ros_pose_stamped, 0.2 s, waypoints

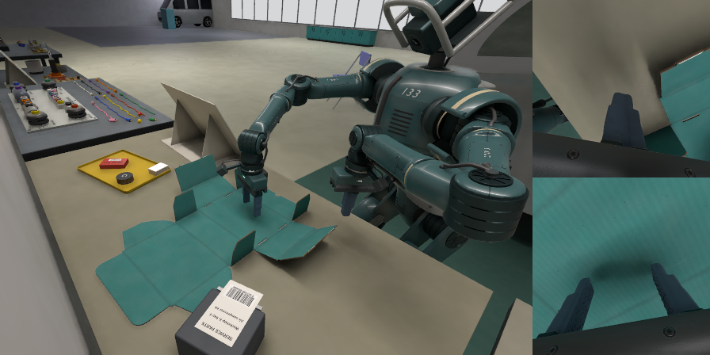R 532 37 33, 0 1 -100, 32 -95 -1, 68. L 292 169 92, 6 1 -100, 100 -4 6, 0. Base. Camera 610 747 554, -14 -85 -51, -99 15 3
right_pose: {position: {x: 0.5316, y: 0.0374, z: 0.0331}, orientation: {x: -0.987, y: -0.160, z: 0.000, w: 0.005}}
right_gripper: {position: 0.0678}
left_pose: {position: {x: 0.2915, y: 0.1688, z: 0.0919}, orientation: {x: 0.719, y: 0.694, z: 0.024, w: 0.019}}
left_gripper: {position: 0.0000}
base: {forward: 0.0000, left: 0.0000, turn_left: 0.000}

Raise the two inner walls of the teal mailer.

right_pose: {position: {x: 0.5479, y: 0.0425, z: 0.0245}, orientation: {x: -0.980, y: -0.201, z: -0.003, w: -0.002}}
right_gripper: {position: 0.0793}
left_pose: {position: {x: 0.2955, y: 0.1530, z: 0.0984}, orientation: {x: 0.710, y: 0.703, z: 0.025, w: 0.019}}
